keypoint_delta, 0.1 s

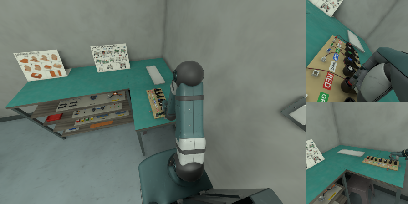R 87 706 556, -9 93 36, 2 -36 93, 0, tips 21 44 80, 17 48 125, 6 44 74. Base. Head -14 49. Camera 747, 0 75 66, 100 0 0

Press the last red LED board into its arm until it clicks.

R499522504502502492501503493t501501501i499500500m500500501 B500500500
